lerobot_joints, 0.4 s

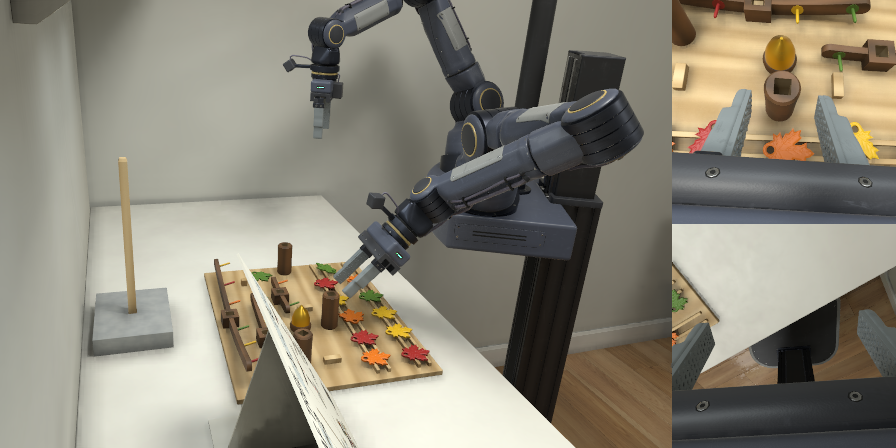R joints -30 37 4 88 -21 67 44, 446 3 286, 0 0 -100, 0 -100 0, 110. L joints 112 56 62 138 14 -41 95, 325 449 98, 65 28 -70, 40 -92 0, 48. Torso joints 573. Base. Camera 251 1440 591, 9 -93 -36, -99 -12 6
{"right_j1.pos": -29.9, "right_j2.pos": 37.5, "right_j3.pos": 4.2, "right_j4.pos": 88.5, "right_j5.pos": -20.9, "right_j6.pos": 67.1, "right_j7.pos": 44.0, "right_grip.pos": 100, "left_j1.pos": 111.8, "left_j2.pos": 55.9, "left_j3.pos": 62.3, "left_j4.pos": 137.7, "left_j5.pos": 13.9, "left_j6.pos": -41.2, "left_j7.pos": 94.7, "left_grip.pos": 44, "t1.pos": 573.4, "forward.pos": 0.0, "left.pos": 0.0, "turn_left.pos": 0.0}

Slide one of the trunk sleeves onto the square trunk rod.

{"right_j1.pos": -29.9, "right_j2.pos": 37.4, "right_j3.pos": 4.2, "right_j4.pos": 88.5, "right_j5.pos": -20.9, "right_j6.pos": 67.0, "right_j7.pos": 44.0, "right_grip.pos": 100, "left_j1.pos": 111.2, "left_j2.pos": 56.7, "left_j3.pos": 61.6, "left_j4.pos": 137.2, "left_j5.pos": 13.6, "left_j6.pos": -41.6, "left_j7.pos": 94.5, "left_grip.pos": 44, "t1.pos": 573.4, "forward.pos": 0.0, "left.pos": 0.0, "turn_left.pos": 0.0}
